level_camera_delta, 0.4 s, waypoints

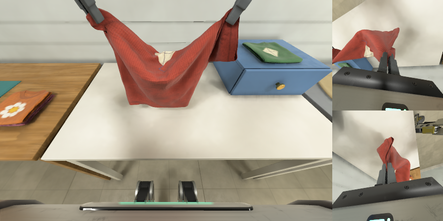R 150 63 320, -33 94 9, -25 0 -97, 2. L -159 62 320, 28 95 13, -83 17 53, 5. Base. Head 0 52. Camera 1216, 0 78 62, 100 0 0

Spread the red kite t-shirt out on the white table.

R500500500500500500498 L500500500500500500499 B500500500
